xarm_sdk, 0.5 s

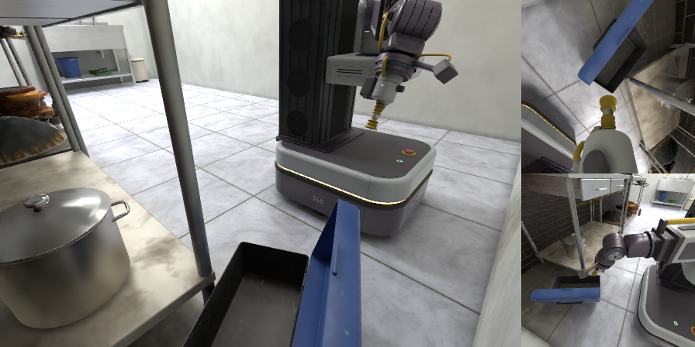R 264 -519 507, -5 -42 -91, -11 -90 42, 40. Camera 451 -1000 669, -63 62 -47, 71 70 -3
arm.set_servo_cartesian([264.4, -519.0, 507.4, 155.2, 0.0, -7.1])
arm.set_gripper_position(850)

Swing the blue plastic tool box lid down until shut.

arm.set_servo_cartesian([264.3, -519.0, 457.0, 155.1, 0.0, -7.1])
